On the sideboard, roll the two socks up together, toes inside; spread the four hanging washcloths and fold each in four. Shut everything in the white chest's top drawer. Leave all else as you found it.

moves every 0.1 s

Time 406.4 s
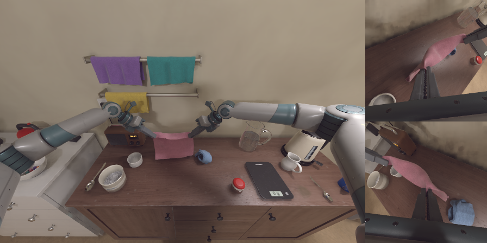C535 R509618382442579521577545545004e616549319 L458618382559579519576454454003e362574306 E500535

R500520478497500500500 L501520479497500500500
R500520478497500500500 L501521478497500500500e495506492
R500521478497500500500 L500520478497500500500
R501521478497500500500 L500520478497500500500
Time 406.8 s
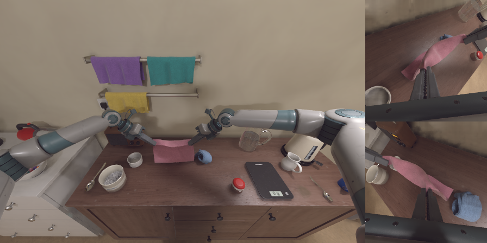C535 R509626375442580518577546543004e618552318 L458626375558580516576453455003e359577302 E500535

R501521478497500500500 L500521478496500499500
R501520478497500500500 L501520478
R500520477496500500500 L500520477497500500500
R500520477496500500500 L501519477497500500500
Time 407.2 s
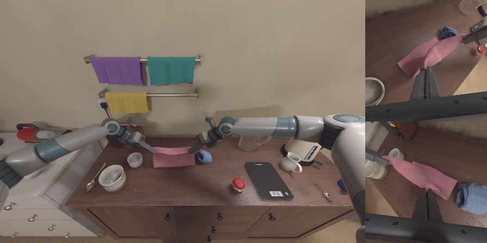C535 R509634367442580515577548541004e620556317 L458634367559580513576451457003e357580298 E500535

R500519477 L501519477496500500500
R501519476497500500500e502509498 L500519477496500500500
R501518476496500501500e502507498 L500519476496500500500
R501518476496500500500e502508498 L500518476496500500500
